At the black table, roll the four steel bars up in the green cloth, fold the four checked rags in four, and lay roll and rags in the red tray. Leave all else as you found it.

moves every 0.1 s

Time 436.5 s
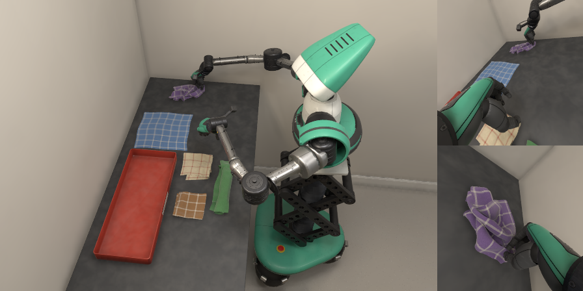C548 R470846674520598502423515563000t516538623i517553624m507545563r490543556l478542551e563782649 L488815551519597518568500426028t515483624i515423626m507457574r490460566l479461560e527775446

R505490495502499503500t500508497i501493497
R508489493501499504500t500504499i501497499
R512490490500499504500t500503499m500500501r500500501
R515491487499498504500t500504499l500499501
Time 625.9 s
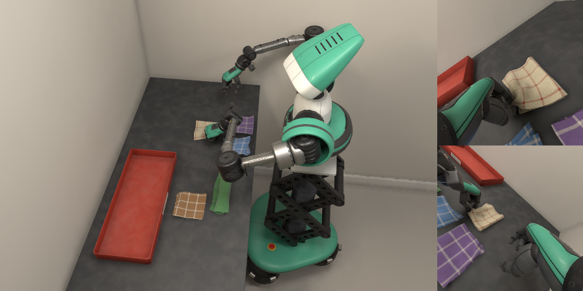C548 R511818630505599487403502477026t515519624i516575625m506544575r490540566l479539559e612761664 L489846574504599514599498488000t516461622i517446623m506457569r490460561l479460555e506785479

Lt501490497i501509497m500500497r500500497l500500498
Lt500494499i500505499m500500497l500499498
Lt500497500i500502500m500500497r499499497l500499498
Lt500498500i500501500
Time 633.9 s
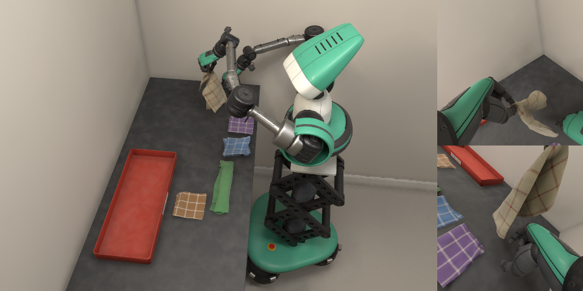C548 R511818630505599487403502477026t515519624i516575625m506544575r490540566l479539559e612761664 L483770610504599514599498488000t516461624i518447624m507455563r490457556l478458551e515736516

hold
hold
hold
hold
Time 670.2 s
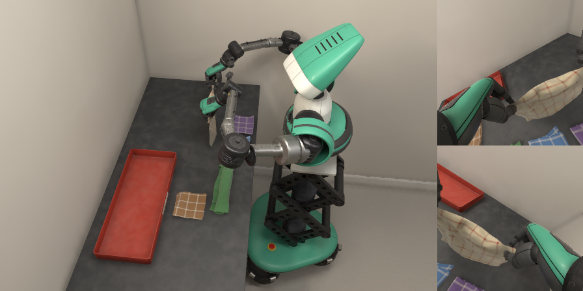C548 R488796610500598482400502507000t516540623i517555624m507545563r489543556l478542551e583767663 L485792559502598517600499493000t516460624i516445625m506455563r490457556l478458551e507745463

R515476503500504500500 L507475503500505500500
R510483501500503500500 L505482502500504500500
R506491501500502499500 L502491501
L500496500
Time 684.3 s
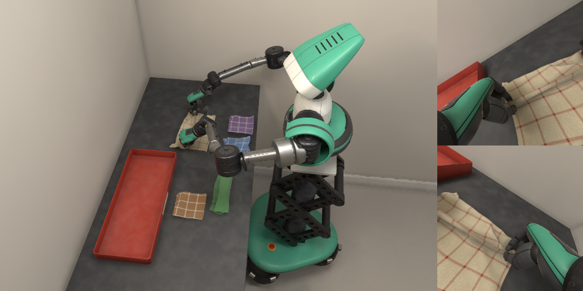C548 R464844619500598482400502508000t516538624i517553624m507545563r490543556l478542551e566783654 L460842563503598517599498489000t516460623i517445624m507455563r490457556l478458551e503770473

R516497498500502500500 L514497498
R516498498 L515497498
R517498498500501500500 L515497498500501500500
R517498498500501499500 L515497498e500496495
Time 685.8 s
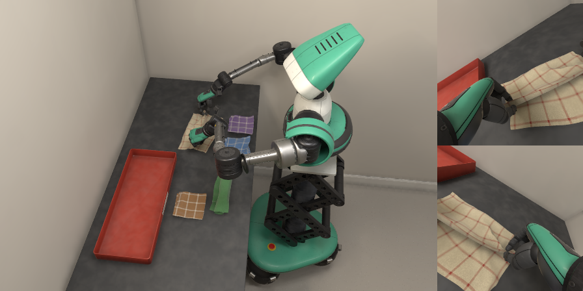C548 R476842617500599483401502512000t516538624i517553624m507545563r490543556l478542551e576780659 L471840562504598517599498488000t516460623i517445624m507455563r490457556l478458551e504768469

R499503500 L498502500
R497505501 L496503500
R496506501 L494503501
R496506501 L494503501
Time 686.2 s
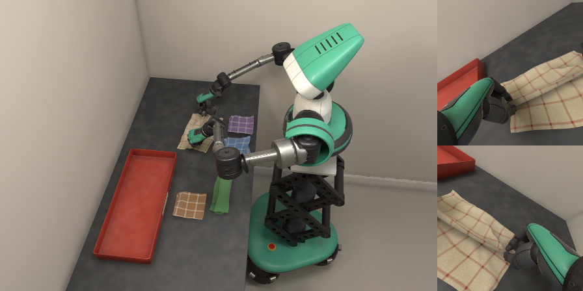C548 R475844617500599483401502512000t516538624i517553624m507545563r490543556l478542551e575780659 L469842562504598517599498487000t516460623i517445624m507455563r490457556l478458551e504769469

R497506500 L495503501
R498504500t500509497i500494498m500500502r500499502l501499502 L497502500
R499502500t500500499i499502500m500499507r500498506l501497504 L498501500500500501500
R500501500t500495501i499507502r500499506l500499505
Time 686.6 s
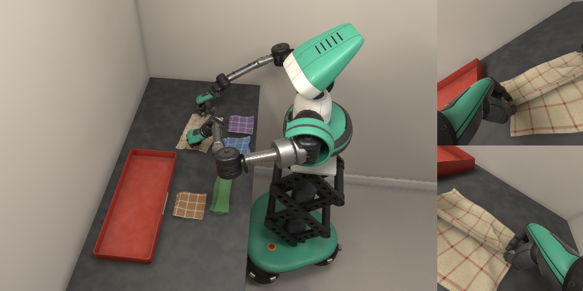C548 R474846617500598483401502512000t515538623i516555624m507544567r490541560l479540554e575781658 L468842562504598517599498487000t516460623i517445624m507455563r490457556l478458551e504769470

Rt500494501i499508501r500497505l500499506
Rm500500502r500498504
Rt500497500m500500502r500499503l501499503
Rt500497500i500503500m500500502
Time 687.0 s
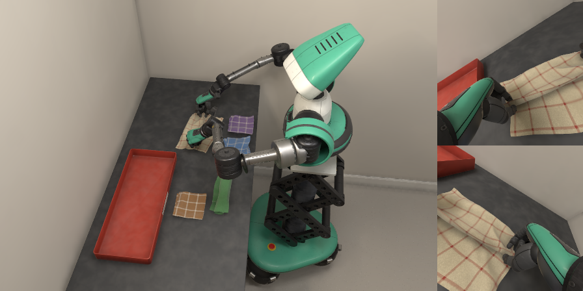C548 R474846617500598483401502512006t515532624i516561625m507544571r490539564l479539559e575781658 L468842562504598517599498488000t516460623i517445624m507455563r490457556l478458551e504769470

Rt500497500m499500502r500501501
Rt500496500i500504500m499500502r500501501
R501500500i499503500
Rm500499501
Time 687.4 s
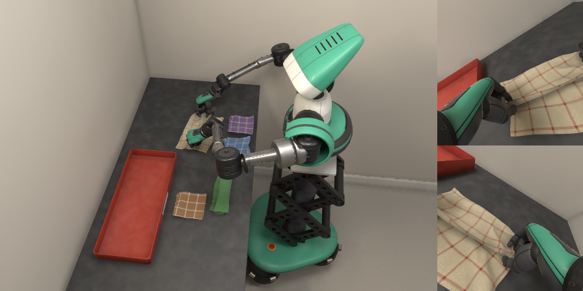C548 R475846617500599483401502512012t515528624i515565625m506544573r490540566l479539559e575781658 L468842562504598517599498488000t516460623i517445624m507455563r490457556l478458551e504769470

Rt500497500i499503500m500499501
R500499500t500497500i500503500
hold
hold
Rt500497500i500504500
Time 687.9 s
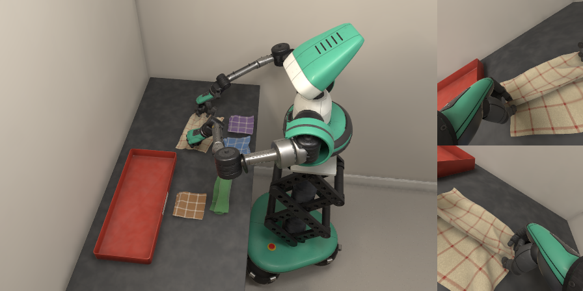C548 R475846617500599483401502512016t515525624i515568625m506544574r490540566l479539559e575781658 L468842562504598517599498488000t516460623i517445624m507455563r490457556l478458551e504769470

R501499500
Rt500497500
Rt500496500i499503500
R500499500
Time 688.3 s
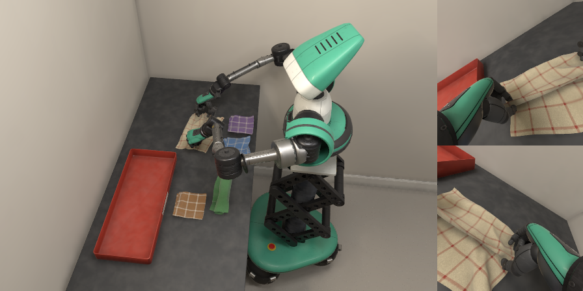C548 R475846617500599483401502512021t515522624i515572625m506543574r490540566l479539559e575781658 L468842562504598517599498488000t516460623i517445624m507455563r490457556l478458551e504769470

hold
Rt500497500i500503500
R500499499
R501498499t500497500i500503500
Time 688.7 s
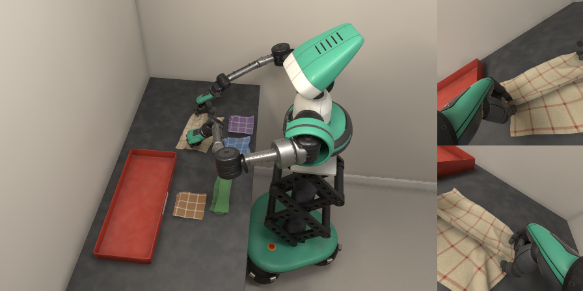C548 R475845617500599483401502512027t515518624i515576625m506543574r490540566l479539559e575781658 L468842562504598517599498488000t516460623i517445624m507455563r490457556l478458551e504769470

R501495499t500497500i500502500
R500492500i500502500
R500490500
R500489499
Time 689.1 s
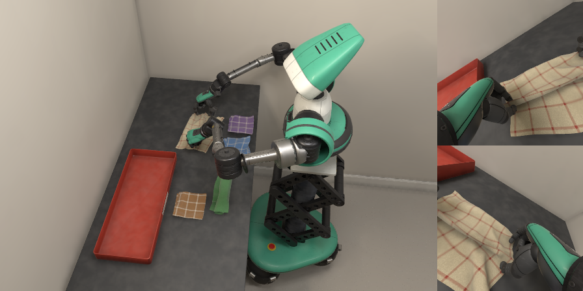C548 R475842617500599483401502512030t515516624i515578625m506543574r490540566l479539559e575780659 L468842562504598517599498488000t516460623i517445624m507455563r490457556l478458551e504769470

R500491499
R500493500
hold
hold
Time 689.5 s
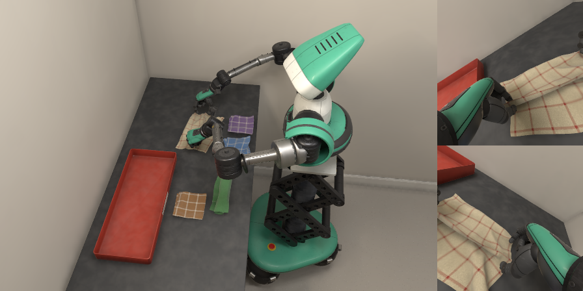C548 R475840617500599483401502512030t515516624i515578625m506543574r490540566l479539559e575780659 L468842562504598517599498488000t516460623i517445624m507455563r490457556l478458551e504769470

hold
R500500499
R501501499500501500500t500502500i500498500
R501502498t501505500i501496500m500500499
R502503498500501500500t500502500i500498500m501500500
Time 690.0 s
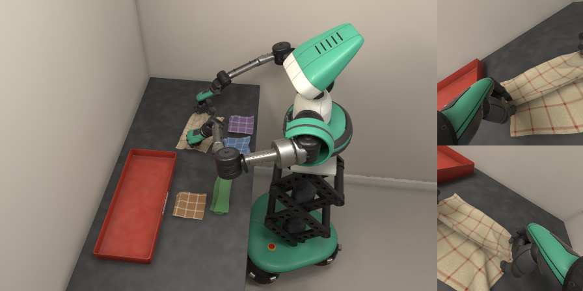C548 R475841617500598483401502513026t515518624i516576625m506543574r490540566l479539559e575780659 L468842562504598517599498488000t516460623i517445624m507455563r490457556l478458551e504769470

R502504498500501500500t500504500i500497500
R502505498500502500500t501511498i501489498m500500498r500500498l500500498
R502506498t500499500i500499500m499500500r499500500l500500501
R501507498500501500500t500506499i500494499m500500499r500500499l500500499
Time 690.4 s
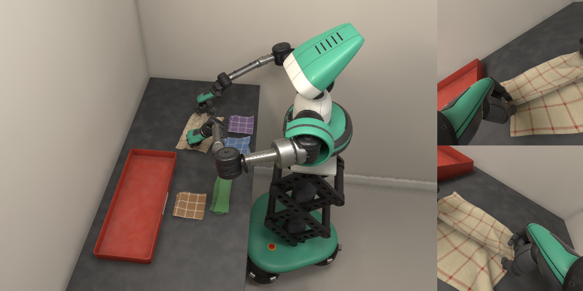C548 R476843616499599483401502515019t515523624i516570625m506543573r490540565l479539559e575781659 L468842562504598517599498488000t516460623i517445624m507455563r490457556l478458551e504769470

R501508498t499497501i499503501m500500501r500500501l500500501
R501508499t500503500i500498500
R501507499t500497501i500503501m500500501
R500506500
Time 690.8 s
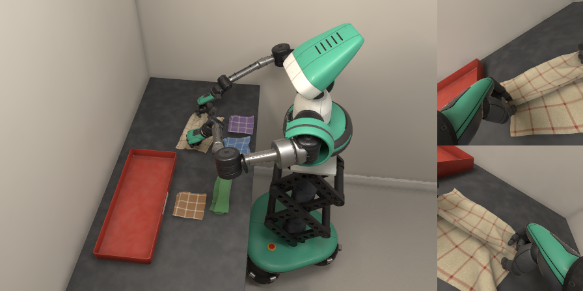C548 R476846616499598483401502515018t515524624i516570625m506543574r490540566l479539559e575782658 L468842562504598517599498488000t516460623i517445624m507455563r490457556l478458551e504769470

R500505500
Ri499501500
hold
R500504501i499502501
hold
Ri499503501
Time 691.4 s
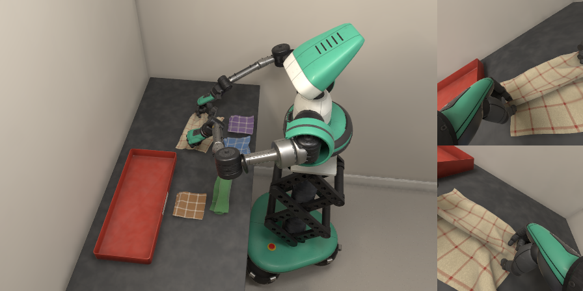C548 R476846615498598483401501515020t515522624i515570625m506543574r490540566l479539559e575782658 L468842562504598517599499488000t516460623i517445624m507455563r490457556l478458551e504769470

hold
R501504501t500502500i500501500
hold
Ri500499500
Rt500508499i500492499m500500499r500500499l500500499
Rt501514497i502486497m500500497r500500497l501500497
Rt501517495i502483495m500500497
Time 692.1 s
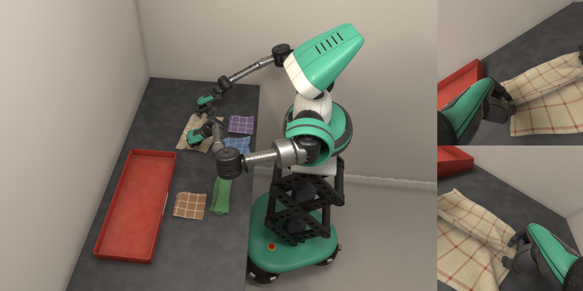C548 R476846616498598483401501515012t515527624i515566625m506543573r490540565l478539559e575782658 L468842562504598517599499488000t516460623i517445624m507455563r490457556l478458551e504769470

Rt501513496i502487496m500500497r500500497l501501497
Rt500505499i500496499m500500497r500500497
Rt500502500i500499500m500500497r500500497l500500498
Rt500502500i500499500m500500497r500500497l500500498
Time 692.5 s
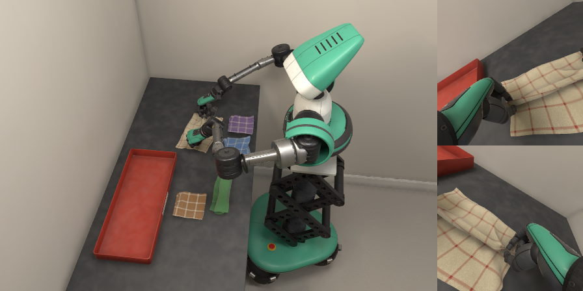C548 R476847616499598483401502515000t516538621i517555622m507543568r490540561l479540555e575782658 L468842562504598517599499488000t516460623i517445624m507455563r490457556l478458551e504769470

Ri500497500m500500497l500500498
Rt500503500m500500497r500501497l500501498
Rt500505499i500495499m500500497l500501498
Rt500508498i501493498m500501498
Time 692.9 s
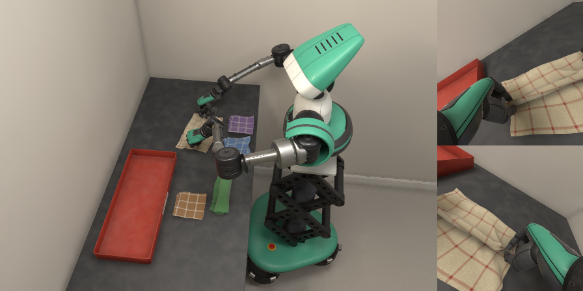C548 R476847616499598483401502515000t516538622i517554623m507544565r490541557l479541552e575782658 L468842562504598517599499488000t516460623i517445624m507455563r490457556l478458551e504769470

Rt500506498i501494498m500501498r499501499l500501499
Rt500504499i500496499m500501499
Rt500502500i500498500r500501499
Rt500501500i500500501r500502499
Rt500500501i500501501m500500501r500501501l500500501
Rt500499501i500502501m500500503r500500502l501499502
R500502500m500500502
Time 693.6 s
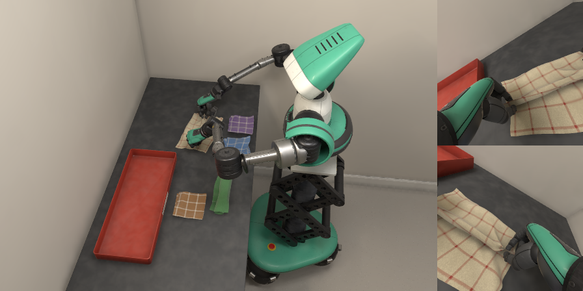C548 R476847616499598483401502515000t516537623i517554624m507545564r490542557l478541552e575782658 L468842562504598517599499488000t516460623i517445624m507455563r490457556l478458551e504769470

R500501500500500500500t499497501i499504501m500500502r500499502
R501500500500500501500t499494501i498508501m500498505r500498507l501499506
R501499500t499493501m500499504
R501498500500501501500t500492501i499509501l500499504
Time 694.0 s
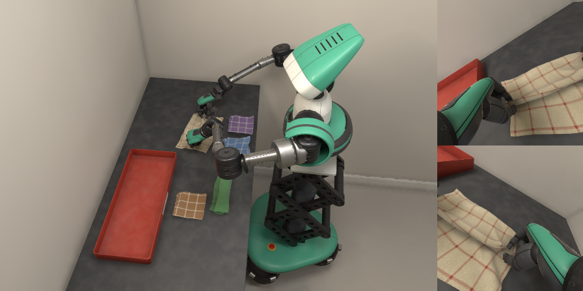C548 R476846616498598483401501515004t515533624i516560625m507543569r490540564l479540558e576782658 L468842562504598517599498488000t516460623i517445624m507455563r490457556l478458551e504769470

R501498500500501501500t500493501i499508501m499500502r500500502l500500502
R501498500500500502500t500494500i499507500
R501498500i500503500m500500502l500500501
R501498500t500497500i500502500m500500502
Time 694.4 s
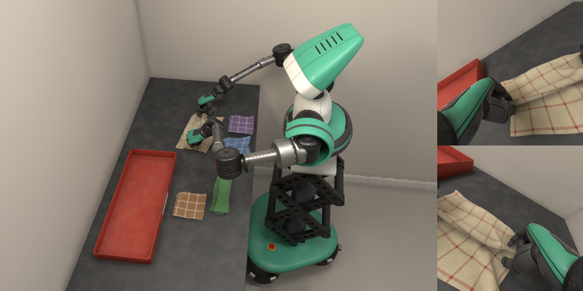C548 R476846616496598483401499516015t515526625i515568625m506543571r490540566l479540560e577782659 L468842562504598517599498488000t516460623i517445624m507455563r490457556l478458551e504769470

R501498500501500501500t500497500i500502500m500500502
Rt500496500i500504500m500500502
R501499500500500501500
Rm500500501
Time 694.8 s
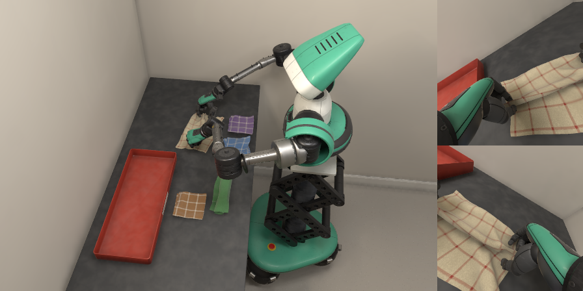C548 R476845616495599484401498516020t515522624i515571625m506543573r490540566l479539560e577782659 L468842562504598517599498488000t516460623i517445624m507455563r490457556l478458551e504769470

hold
hold
R501502500
R501504500
R500505500
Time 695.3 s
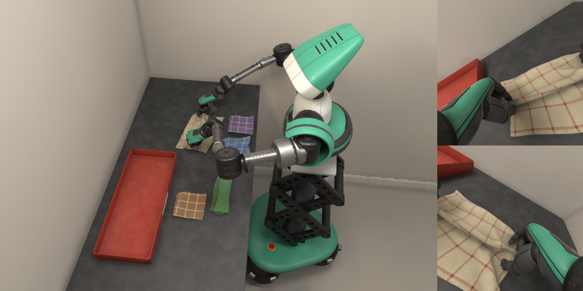C548 R477846616495598483401498516022t515521624i515573625m506543574r490540566l479539560e577782659 L468842562504598517599498488000t516460623i517445624m507455563r490457556l478458551e504769470

R500505499
hold
hold
hold
Rt501500500
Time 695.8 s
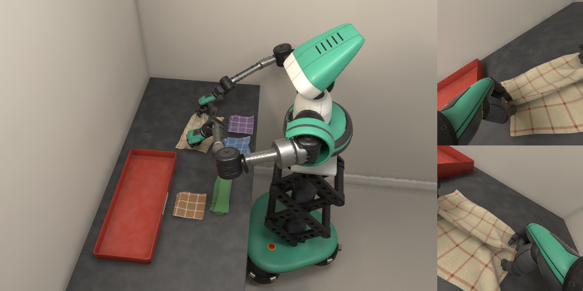C548 R477846615495598483401498516022t514521624i515573625m506543574r490540566l479539560e577782659 L468842562504598517599499488000t516460623i517445624m507455563r490457556l478458551e504769470

Rt501505499i500495499m500500499l500500499
Rt501502500i500498500m500501500l500499500
Rt501504500i501496500
R499504500t501513498i501488498m500500498r500500498l500500498
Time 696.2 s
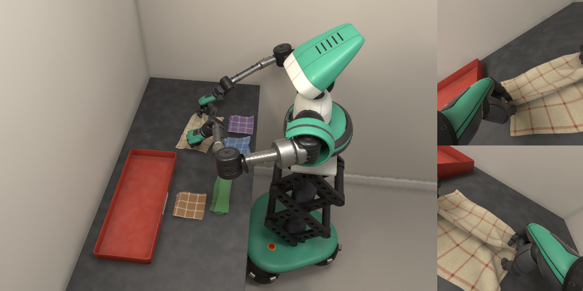C548 R477846615495598483401498516018t515524624i516568625m506544574r490540566l479539560e577782659 L468842562504598517599499488000t516460623i517445624m507455563r490457556l478458551e504769470

Rt500500501i499499500m500500501r500500501l500501500
Rt500501500i500498500m500500501r500500501
Rt500505499i501494499m500500498r500501498l501500499
Rt500508498i501490497r500500497l501500497
